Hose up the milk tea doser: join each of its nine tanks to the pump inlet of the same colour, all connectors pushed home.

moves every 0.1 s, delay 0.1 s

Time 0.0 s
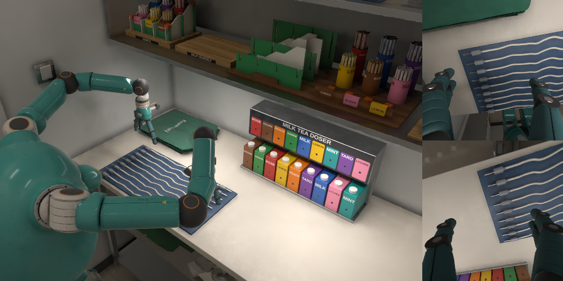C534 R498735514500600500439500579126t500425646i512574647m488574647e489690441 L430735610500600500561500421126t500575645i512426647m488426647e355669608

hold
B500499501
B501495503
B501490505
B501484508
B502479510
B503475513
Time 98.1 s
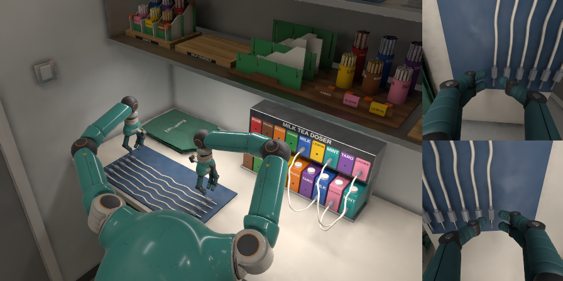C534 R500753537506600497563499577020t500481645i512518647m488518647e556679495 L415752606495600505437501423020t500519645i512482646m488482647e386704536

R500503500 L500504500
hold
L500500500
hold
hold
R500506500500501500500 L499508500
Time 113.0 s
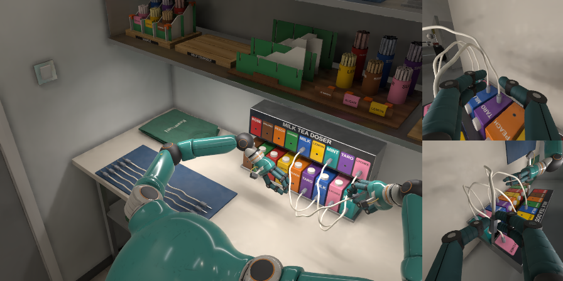C534 R619709476467567567462426556008t500488644i512512645m488514646e610689370 L574744524562564454456576547020t500519645i512482646m488482647e463723555

L517505504
L509503502
hold
hold
hold
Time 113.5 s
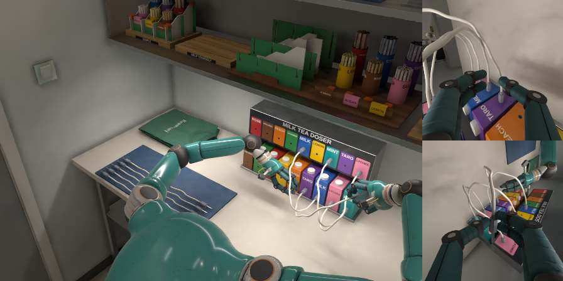C534 R619709476467567567462426556008t500488644i512512645m488514646e610689370 L580746525562564454456576548020t500519645i512482646m488482647e471725554

hold
B500500501
B499500510
B497500525
B496500541
B494501554
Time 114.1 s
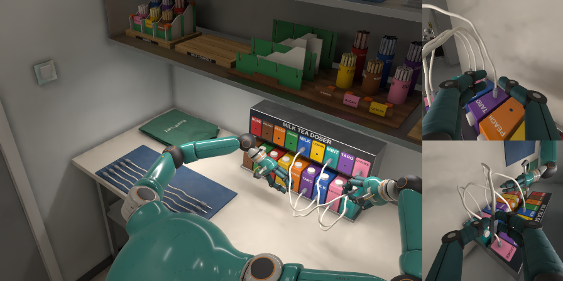C534 R615709482464567565460426554008t500488644i512512645m488514646e611689374 L574746530564564458454576545020t500519645i512482646m488482647e465725553

B493501562
B493500565
B494500563
B495500555
B496500541
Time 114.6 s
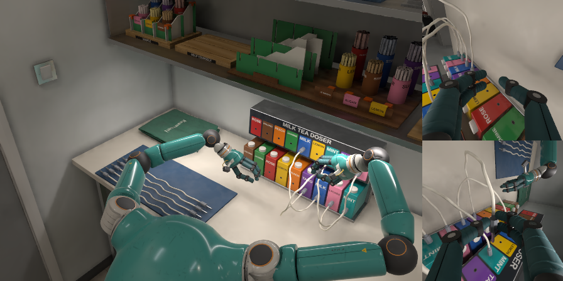C534 R595709509450567555448426543008t500488644i512512645m488514646e616689403 L544746546572564474445576533020t500519645i512482646m488482647e433725543

B497500525
hold
hold
hold
L500500501
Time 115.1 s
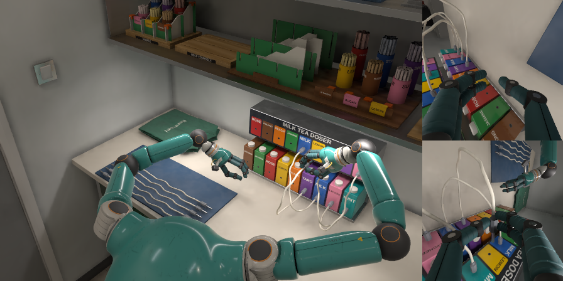C534 R589709516447567552446426539008t500488644i512512645m488514646e617689413 L535746549574564478443576530020t500519645i512482646m488482647e422725538

hold
hold
hold
R509500497
R520500493
R531500489500499500500
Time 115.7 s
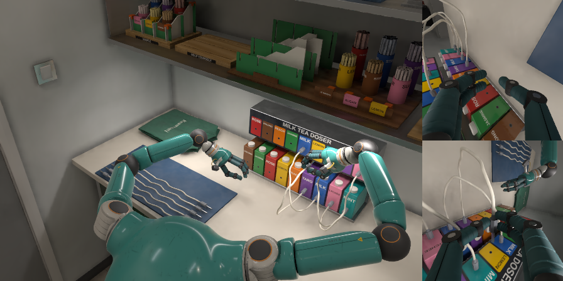C534 R591709515447567552446426539008t500488644i512512645m488514646e617690413 L535746549574564478443576530020t500519645i512482646m488482647e423725538

R537500487499499499500
R540504489496499495500
R537507494492499491500
R526509501490500489500
R515511506489500487500
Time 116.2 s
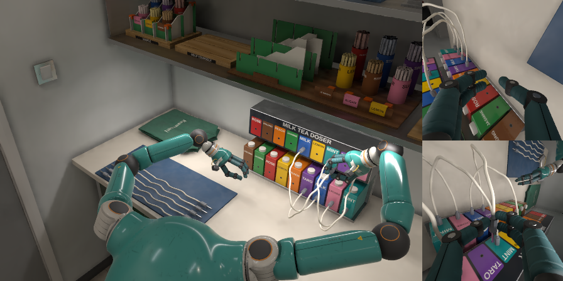C534 R611711510452575545439434544008t500488644i512512645m488514646e617690414 L535746549574564479443576530020t500519645i512482646m488482647e423725538

R508512508488500486500
R506511510488500486500
R507509511491501489500e496492523
R508507512493501492500
R508504511
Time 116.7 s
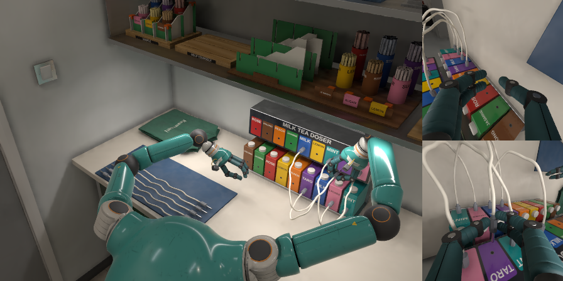C534 R617717514471591529427460555008t500488644i512512645m488514646e616687427 L535746549574564478443576530020t500519645i512482646m488482647e423725538

R507502509499500498500
R505501505
R502500503
hold
hold
